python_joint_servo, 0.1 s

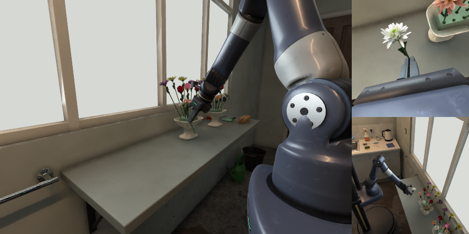R joints 49 31 104 48 21 -78, 421 -329 155, 52 -20 -83, -24 -97 8, 3. Torso joints 539. Base. Camera 205 390 324, 36 -91 -21, -93 -37 0
arm.servo_j([0.857, 0.540, 1.824, 0.829, 0.361, -1.359])
arm.gripper.move(0.003)
torso.move(0.539)
base.move(0.000, 0.000, 0.000)

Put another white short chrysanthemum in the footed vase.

arm.servo_j([0.922, 0.547, 1.816, 1.061, 0.383, -1.626])
arm.gripper.move(0.005)
